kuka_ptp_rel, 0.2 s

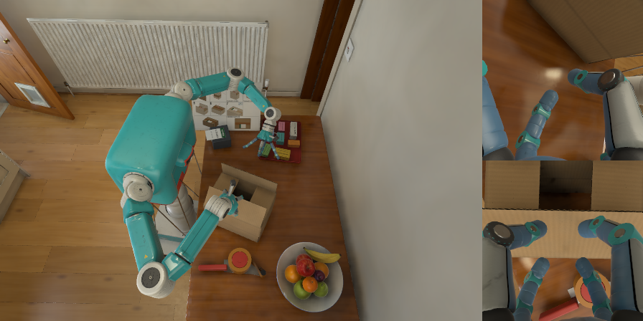R joints 65 76 -50 129 103 -64 124, 380 -173 1065, 13 53 -84, 57 -73 -38, 44, tips 0 -29 123, 29 0 123, 0 29 123, -29 0 123. L joints 60 60 -64 92 -55 63 -74, 455 175 946, -16 -71 -68, -14 -67 73, 19, tips 0 16 123, 96 0 109, 0 -16 123, -90 0 114. Torso joints 465. Base. Camera 491 -665 2129, -9 55 -83, 98 17 1

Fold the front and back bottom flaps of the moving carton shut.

R: PTP_REL {A1 -9.17, A2 9.78, A3 4.52, A4 1.73, A5 6.97, A6 6.56, A7 -10.89}
R: GRIP(44.6)
L: PTP_REL {A1 -0.01, A2 -2.85, A3 -0.63, A4 -0.28, A5 -1.09, A6 -1.56, A7 1.04}
L: GRIP(19.0)
